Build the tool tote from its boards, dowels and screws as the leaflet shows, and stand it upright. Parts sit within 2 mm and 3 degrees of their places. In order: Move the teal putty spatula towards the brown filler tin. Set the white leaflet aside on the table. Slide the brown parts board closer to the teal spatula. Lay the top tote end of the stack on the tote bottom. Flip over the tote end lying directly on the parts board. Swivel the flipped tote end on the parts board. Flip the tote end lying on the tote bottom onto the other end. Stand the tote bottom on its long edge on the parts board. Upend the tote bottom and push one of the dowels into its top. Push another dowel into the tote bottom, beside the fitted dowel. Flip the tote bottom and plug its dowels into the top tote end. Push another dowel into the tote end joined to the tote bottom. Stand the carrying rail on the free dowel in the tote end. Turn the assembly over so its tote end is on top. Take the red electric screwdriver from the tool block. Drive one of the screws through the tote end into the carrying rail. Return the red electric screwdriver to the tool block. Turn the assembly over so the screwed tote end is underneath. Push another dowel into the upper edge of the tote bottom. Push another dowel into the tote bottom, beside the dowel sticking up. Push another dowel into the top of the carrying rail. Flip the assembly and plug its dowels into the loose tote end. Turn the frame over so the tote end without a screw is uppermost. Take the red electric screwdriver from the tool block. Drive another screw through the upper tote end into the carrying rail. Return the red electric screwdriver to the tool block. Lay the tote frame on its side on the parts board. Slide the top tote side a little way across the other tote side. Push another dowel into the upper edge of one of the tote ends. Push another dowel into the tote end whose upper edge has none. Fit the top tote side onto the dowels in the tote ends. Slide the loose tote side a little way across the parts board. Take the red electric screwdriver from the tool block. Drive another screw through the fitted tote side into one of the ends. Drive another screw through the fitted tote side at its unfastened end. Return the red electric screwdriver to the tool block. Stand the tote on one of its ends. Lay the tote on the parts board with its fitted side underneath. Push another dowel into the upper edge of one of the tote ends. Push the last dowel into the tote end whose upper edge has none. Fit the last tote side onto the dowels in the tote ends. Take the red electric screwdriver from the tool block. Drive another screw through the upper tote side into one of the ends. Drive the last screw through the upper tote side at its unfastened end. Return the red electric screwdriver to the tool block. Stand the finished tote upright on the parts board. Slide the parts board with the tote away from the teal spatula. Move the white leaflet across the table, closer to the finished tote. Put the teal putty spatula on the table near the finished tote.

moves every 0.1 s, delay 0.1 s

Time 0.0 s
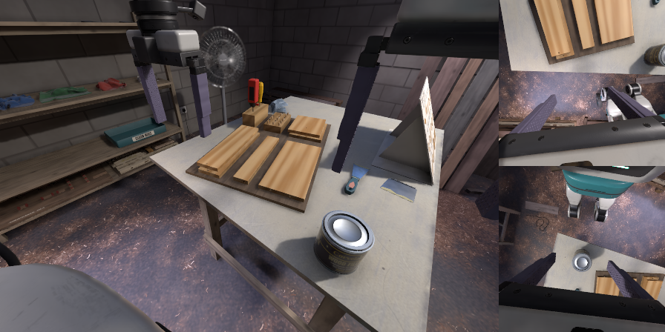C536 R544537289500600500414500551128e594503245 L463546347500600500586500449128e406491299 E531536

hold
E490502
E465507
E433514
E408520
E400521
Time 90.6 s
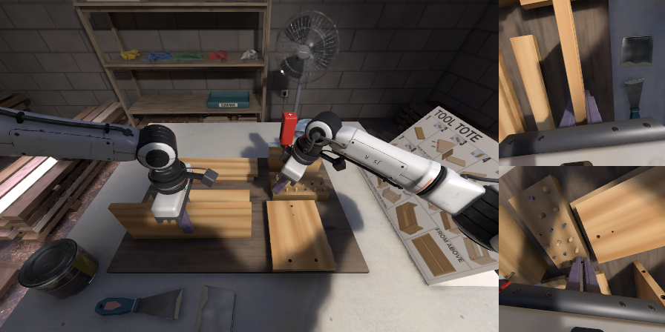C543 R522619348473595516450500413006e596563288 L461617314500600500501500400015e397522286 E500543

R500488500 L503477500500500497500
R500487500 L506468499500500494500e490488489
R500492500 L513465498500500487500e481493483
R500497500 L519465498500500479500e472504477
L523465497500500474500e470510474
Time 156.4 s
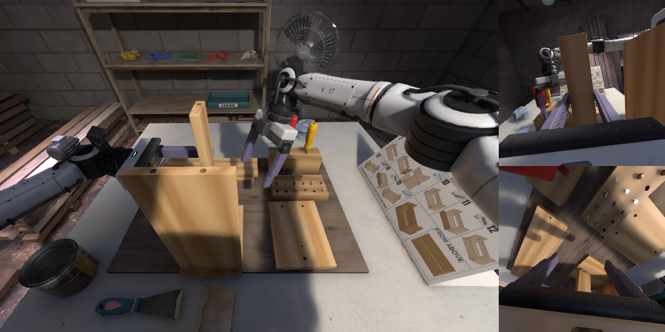C543 R504602352467593481550500414115e566533301 L479572329600500501501501400057e379565261 E500543

L500505500
hold
L500505501
hold
hold
hold
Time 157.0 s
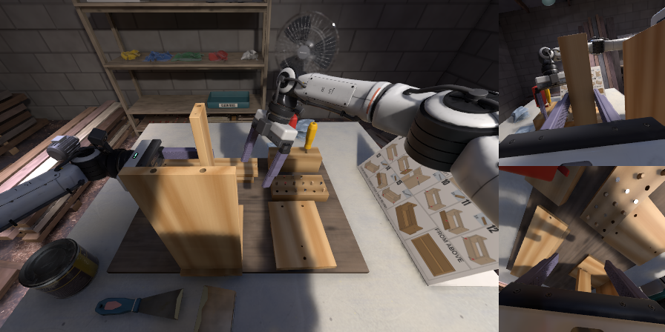C543 R504602352467593481550500414115e566533301 L479572329600500501501501400057e379566261 E500543

hold
hold
L500506501
L500508501
L500511501
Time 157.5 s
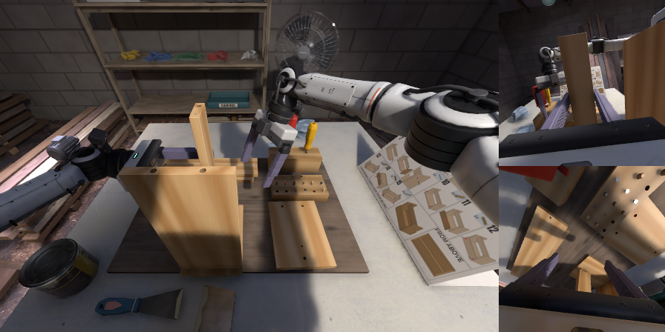C543 R504602352467593481550500414115e566533301 L479572329600500501501500400057e379566261 E500543

L500514501
L500516501
L500518501
L500520501
L500521501
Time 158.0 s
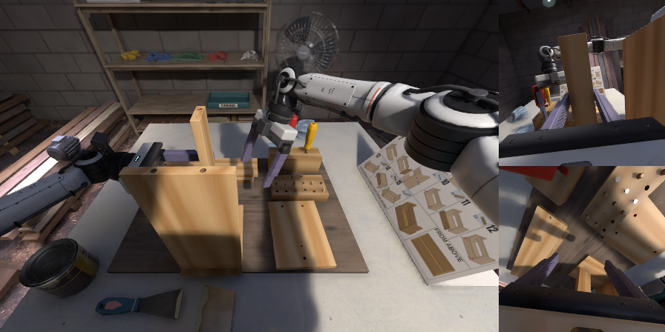C542 R504602352467593481550500414115e566533302 L479574330600498501501501400057e380568262 E500543

L500522501
L500523501
L500524501
L499524502
L499525502
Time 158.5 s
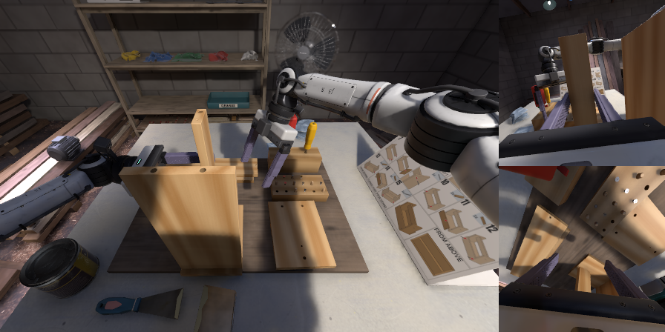C542 R504602352467593481550500414115e566533302 L479575330600496501501501400057e380569262 E500543

hold
L499522501
L499518501
L499512502
L499506501
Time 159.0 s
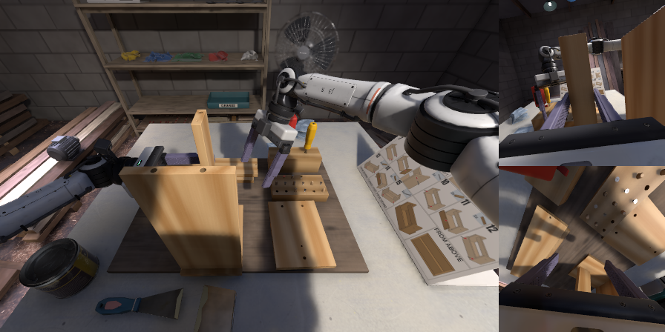C542 R504602352467593481550500414115e566533302 L479576329600496501501501400057e381569261 E500543

L499504501
hold
hold
hold
hold
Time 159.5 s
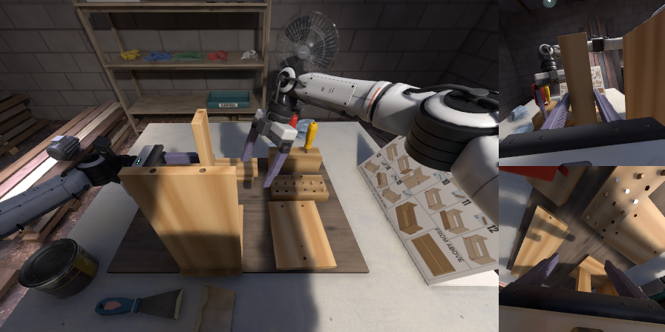C543 R504602352467593481550500414115e566532301 L479576329600498501501500400057e380568261 E500543

hold
L499503500500500503527
L499502500
hold
L499500500
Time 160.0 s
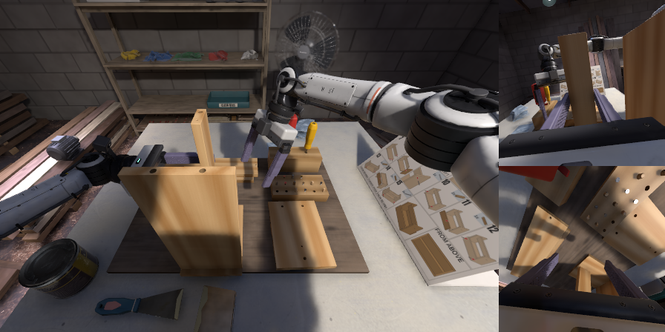C543 R504602352467593481550500414115e566532301 L479576329600499501501500400057e380568261 E500543

L500498500
hold
hold
R503499502504497498460 L493501500
R507498505508494495460 L484500500
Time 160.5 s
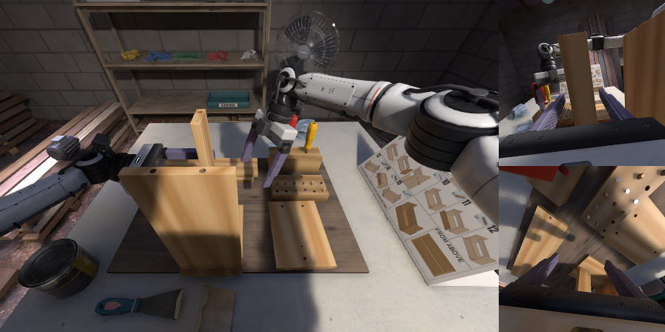C543 R504602352467593481550500414115e566532301 L479576329600501501501500400084e379567261 E500543

R513496509513491492460 L471499498
R517495511518487490462 L463498495499501500500
R519493513520485489500 L462492487497504502500
R519492514521485488500 L467484476495507504466
R519491514521485488500 L472477466493509506500
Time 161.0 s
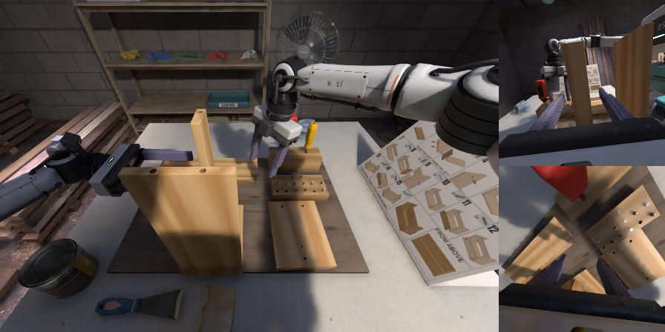C543 R511600357484599503568513427075e572524299 L463574326600502499499498400084e375563256 E500543

R518491514521485488500 L476473458491511507500
R518490514521486488500 L480474457491511507500
R517490514521486488500 L483478460493510505500
R517489514521485488500 L487487465496506503500
R517489514521485488500e509482490 L492495471500502500500
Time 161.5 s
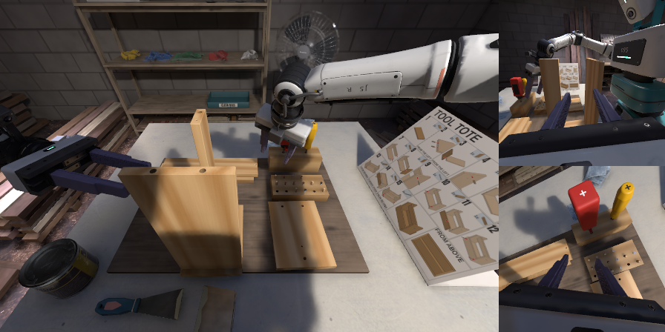C543 R521595365500591541588519457066e579512295 L450561305597512481483482403050e367550245 E500543

R517489514521485488500e510487491 L499505477503497497500
R516488513521485488500e518500494 L503515483506493494500
R514488513520486488500e522510497 L507521489509490492500
R512489512518487489500e523517498 L509524493510488491500
R509491509514491492500 L507520496508491493500
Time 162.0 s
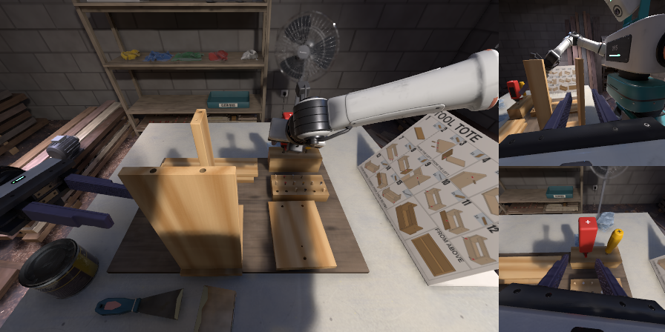C543 R530588372502568573599508490066e588509291 L450565294599507490491491401050e363542230 E500543

R505494505509494496500 L505513498505494496500
R502498503505497498500 L502507500
hold
R501500500
hold
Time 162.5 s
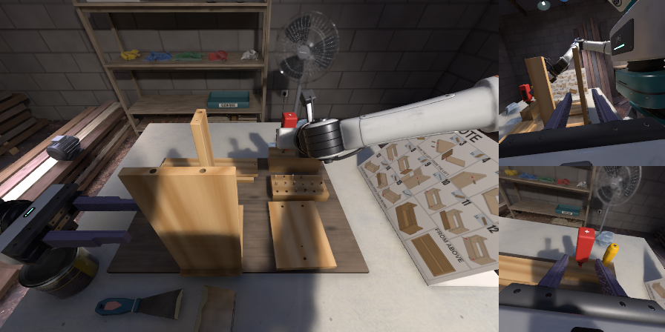C543 R532586375499556583600500501066e593513290 L452572293600500501501500400050e363540228 E500543

hold
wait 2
R500502504 L508502500
R500505509 L517504500500499500500
R501510514500499500500 L528507500
R501513518500498500500 L537510500
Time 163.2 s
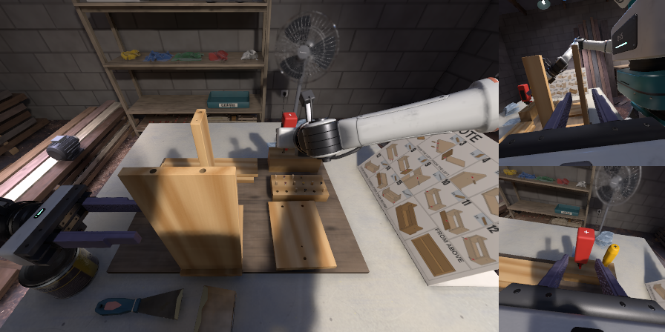C543 R533587377499556583600500501066e593514291 L457573293600500501501500400050e363541229 E500543

R501514521 L539513500
R500514521e490509507 L536514500500499500500
R500513520 L532516500
R499513518 L529517500
R499511515 L523514501
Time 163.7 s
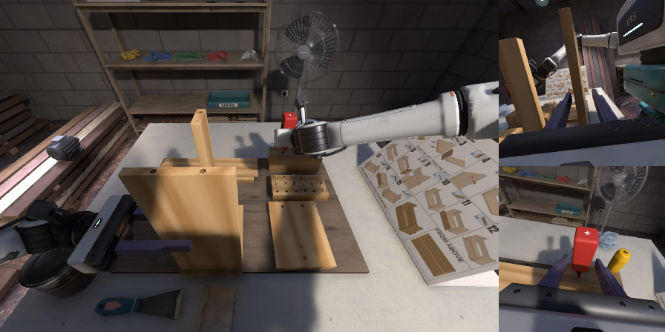C543 R533595389498556583600500503066e589520294 L477581293600499502502500400050e366552236 E500543

R499507511 L516510501
L508505500
R500500501
hold
R501500500500500500460 L499500500500500500460
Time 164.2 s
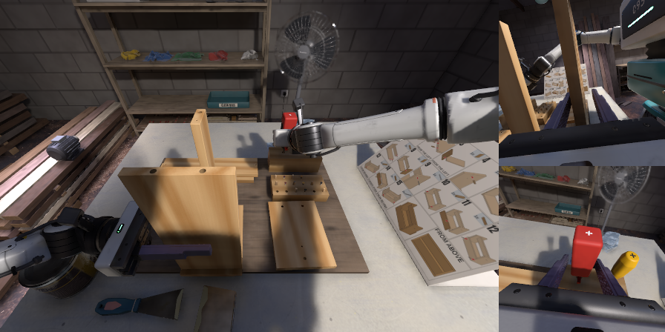C543 R533597392498556583600500503066e586523296 L483584293600500502502500400050e368558240 E500543

R501500500500500500460 L500500500500500500460
R500500500500500500460 L500500500500500500460
hold
R500500500500500500460 L500500500500500500463
R501500500500500500460 L500500500
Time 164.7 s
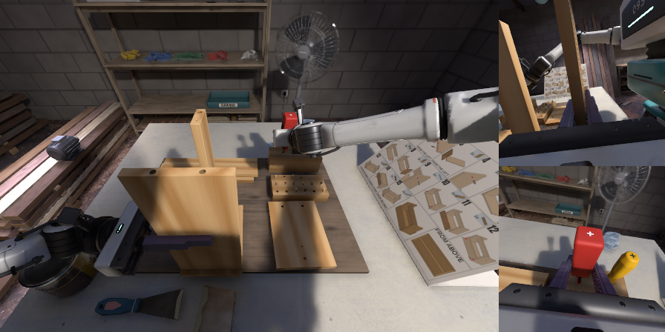C543 R532597392497556583600500503041e586523296 L483584293600500502502500400015e368558240 E500543

R501500500500500499490
R501500500500500499490
R502500500500500500490
hold
hold
hold
